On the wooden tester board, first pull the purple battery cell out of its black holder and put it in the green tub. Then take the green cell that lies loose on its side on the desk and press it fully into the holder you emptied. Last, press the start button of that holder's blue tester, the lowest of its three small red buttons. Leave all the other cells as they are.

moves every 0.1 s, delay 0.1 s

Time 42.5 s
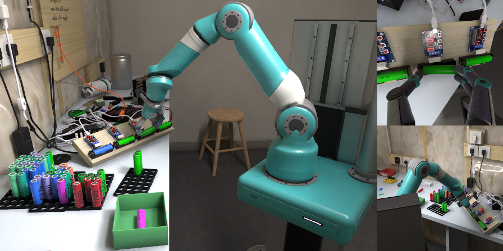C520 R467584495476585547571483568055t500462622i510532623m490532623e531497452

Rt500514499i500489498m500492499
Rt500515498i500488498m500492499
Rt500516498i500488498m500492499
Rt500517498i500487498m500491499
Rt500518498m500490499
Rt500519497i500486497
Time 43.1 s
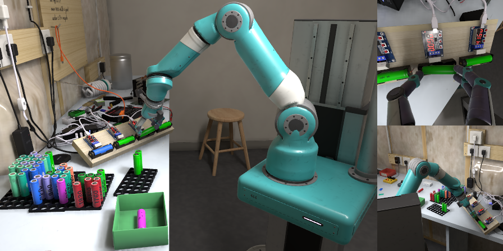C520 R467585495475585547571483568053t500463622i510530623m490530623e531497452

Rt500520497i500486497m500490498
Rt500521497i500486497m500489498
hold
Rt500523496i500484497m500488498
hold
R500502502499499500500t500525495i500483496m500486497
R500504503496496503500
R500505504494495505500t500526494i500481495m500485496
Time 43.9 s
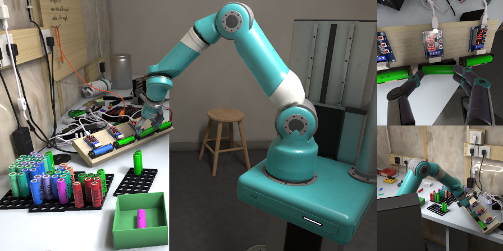C520 R467585495475585546571484569052t500463622i510530623m490530623e531497453

R500505504493495505500
R500505504494495504500t500528493i500479495m500483496
R500504503496497503500
R500503502498499502500t500527494i500481495m500484497
Rt500516498i500491498m500493499
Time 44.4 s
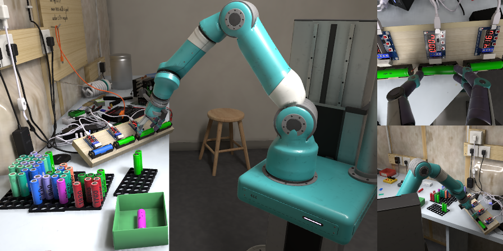C520 R466586496464587534564496577053t500463622i510530623m490530623e534496456

Rt500504500i500502500m500502500
Rt500500501i500506500m500506500
Ri500506500m500506500
Ri500506500
Ri500502500m500502500
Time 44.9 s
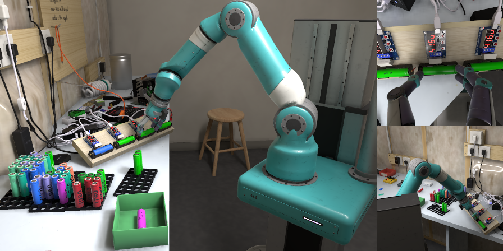C520 R467586496463587534564498577058t500463622i510535623m490535623e534496456

hold
R499501499500499499500
R500497497499498500500i500499500
R499495494498497502500
R497495492495496504500t500500499
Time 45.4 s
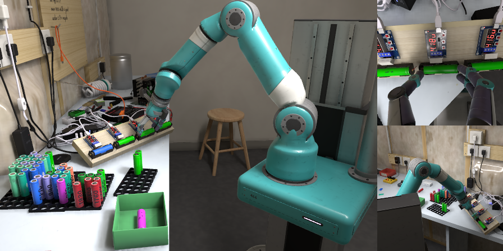C520 R467585496462587532563499578059t500463623i510537623m490537623e535495456

R496498492493495504500
R495501495493495505500
R495503498495497504500
R497505500498499502500
R498505500
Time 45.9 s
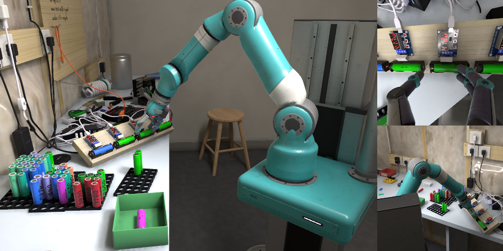C520 R464585492454586520557511582059t500463622i510536623m490537623e536495457

R499506500m500500501
Ri500500501m500500501
hold
hold
R499499499500500499500t500499500i500503501m500502501
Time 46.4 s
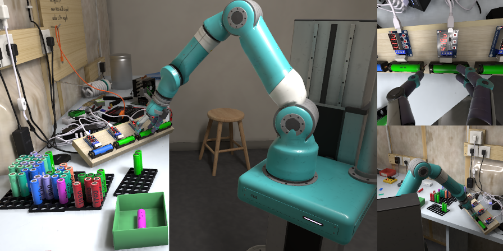C520 R464585493453586521557511582057t500463622i510535623m490535623e536495458

R501493500502502497500m500503501
R504485508504504494500
R507482518506505491500m500501500
R507487527509507491500
R506493530511508492500i500499500
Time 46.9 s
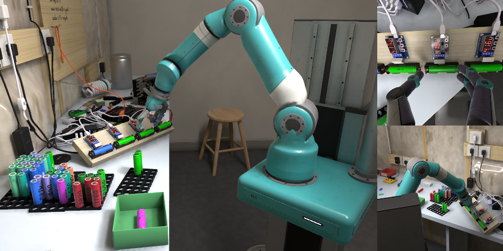C520 R466580497462588528561501579060t500463622i510537624m490537624e537494456

R505496527511507494500m500499500
R504498521510506496500
R502499512506504498500
hold
hold
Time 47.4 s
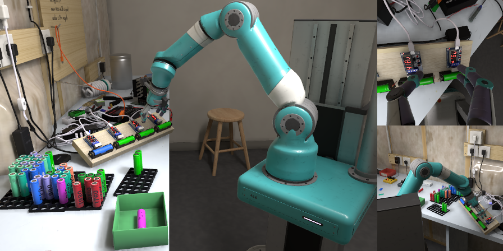C520 R469578509475585546569482571060t500463622i510537624m490537624e534496458

hold
R496504503
R492507506
R493507505
R497505503
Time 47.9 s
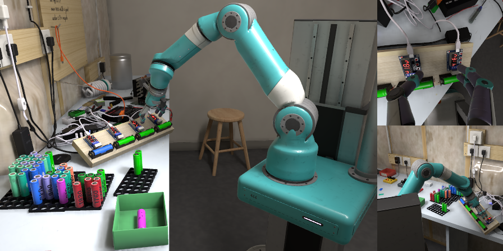C520 R467579511475585546569482570060t500463622i510537624m490537624e532498459

R498504501
R498503501
R499503501
R499503501t500499501
R499503501t500498501
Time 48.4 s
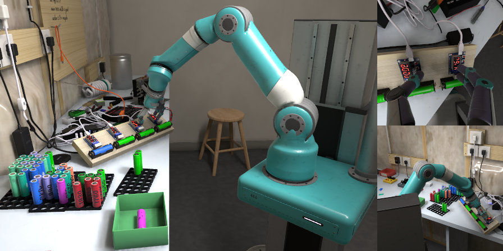C520 R466581511475585546569482570059t500463622i510537624m490537624e531499460

hold
hold
R501499500t500497501
R504494499t500493501i500504500m500504500
R511487498t500483500i500512500m500512500
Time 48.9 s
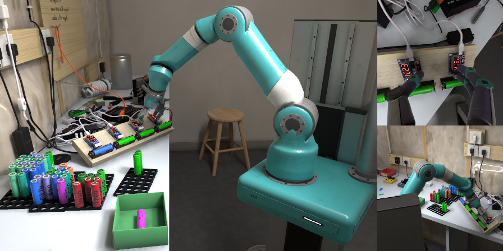C520 R466581511474585546569483571060t500463622i510537624m490537624e531499460

R518481496t500494500i500505500m500505500
R519477488t500492499i500510499m500509499
R518476479t500490499i500513499m500513499
R516480476
R513484477
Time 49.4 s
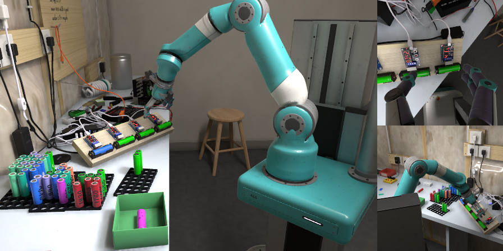C520 R475571506474585546569482570087t500448623i510550623m490549624e541491454

R509489482t500498500
R506493488i500501500
R502497494
hold
hold
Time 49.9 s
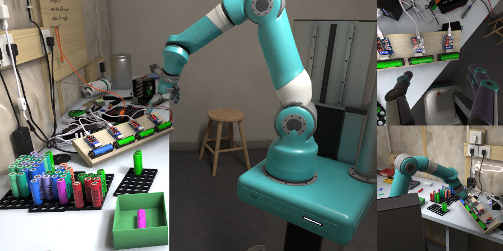C520 R479565498475585546569482570101t500442622i510557623m490557623e548488449

hold
hold
hold
hold
hold
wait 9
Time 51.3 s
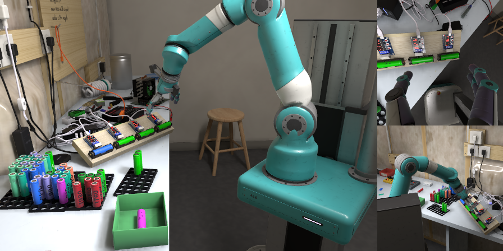C520 R479565498475585546569482570101t500442622i510557623m490557623e548488449

done
